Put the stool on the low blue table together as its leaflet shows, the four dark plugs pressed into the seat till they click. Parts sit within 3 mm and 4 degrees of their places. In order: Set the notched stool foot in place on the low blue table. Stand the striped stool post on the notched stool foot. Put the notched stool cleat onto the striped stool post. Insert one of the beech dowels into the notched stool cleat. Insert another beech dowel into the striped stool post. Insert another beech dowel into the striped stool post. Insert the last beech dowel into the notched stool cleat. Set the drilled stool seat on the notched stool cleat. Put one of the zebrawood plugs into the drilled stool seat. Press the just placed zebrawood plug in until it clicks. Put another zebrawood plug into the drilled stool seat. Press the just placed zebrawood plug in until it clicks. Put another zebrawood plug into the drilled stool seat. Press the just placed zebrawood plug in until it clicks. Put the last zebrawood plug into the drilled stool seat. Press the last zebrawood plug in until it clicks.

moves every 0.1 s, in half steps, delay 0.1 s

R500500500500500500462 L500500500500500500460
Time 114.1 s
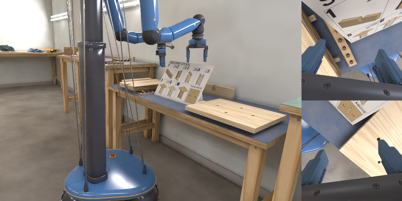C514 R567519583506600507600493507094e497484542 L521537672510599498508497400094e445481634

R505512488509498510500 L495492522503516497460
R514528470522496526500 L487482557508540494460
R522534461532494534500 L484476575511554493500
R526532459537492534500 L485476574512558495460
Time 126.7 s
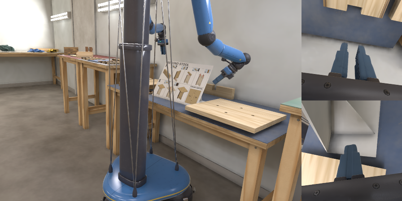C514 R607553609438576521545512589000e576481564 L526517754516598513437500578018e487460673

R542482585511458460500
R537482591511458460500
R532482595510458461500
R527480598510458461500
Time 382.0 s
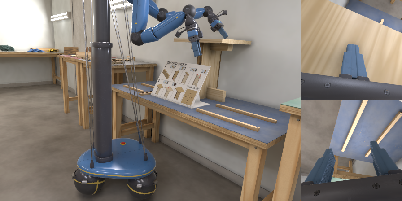C514 R562508549528595487534503594067e478486584 L626479636555573460441501419000e514444668

L498518499
L498522499499500502500
L497524501
L496528500
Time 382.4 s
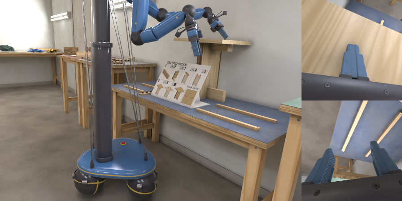C514 R562508549528595487534503594067e478486584 L626480636556572460441501419000e514444669

L496530498
L496534498
L496538500502500505500
L495542502
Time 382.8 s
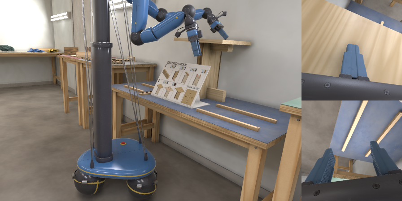C514 R562508549528595487534503594067e478486584 L627480635558571459441502419000e514444669

L493548501
L495552502
L506504501499500502500
hold
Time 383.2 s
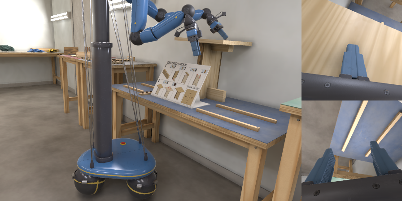C514 R561508549528595487534503594067e478486584 L626480636558570459441501419000e513445669

hold
hold
hold
L496508500502500501500
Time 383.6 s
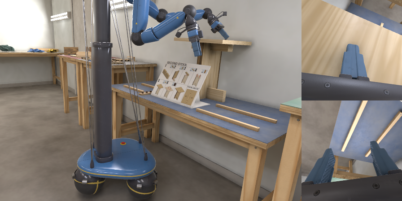C514 R562508549528595487534503594067e478486584 L627480635558570459441501419000e514445669

hold
hold
hold
hold
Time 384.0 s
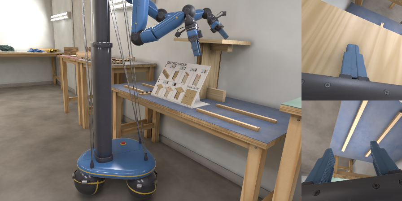C514 R562508549528595487534503594067e478486584 L627480636559570459441502419000e514445669

hold
hold
L497506501501500503528
L496500503
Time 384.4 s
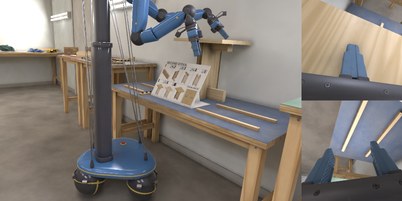C514 R562508549528595487534503594067e478486584 L627480635558570459441501419000e514445669

L490476511
L478454522500504500500
L456442545497512496500
L434446566496520496500
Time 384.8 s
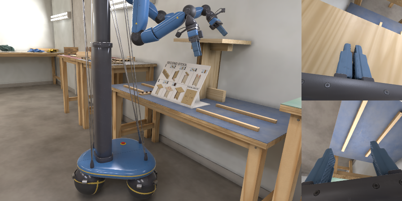C514 R562508549528595487534503594067e478486584 L622472641557570456438501421022e510450672

L421454575496522494500
L415462577500524491500
L411474577503524490500
L410480574505522489500
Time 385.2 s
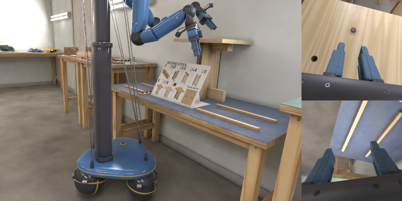C514 R562508550528595487534503594067e478486584 L603463658553566447426506433028e501461683

L408490573508518488500
L406498574508516488500
L404506573510516489500
L404516573511512487500
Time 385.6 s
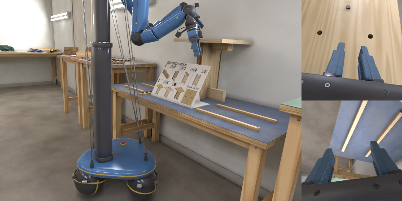C514 R562508549528595487534503594067e478486584 L583462674553565445420517443028e488470690

L407528572512508488500
L412538570512504490500
L417552568510500494500
L423568565509496495500
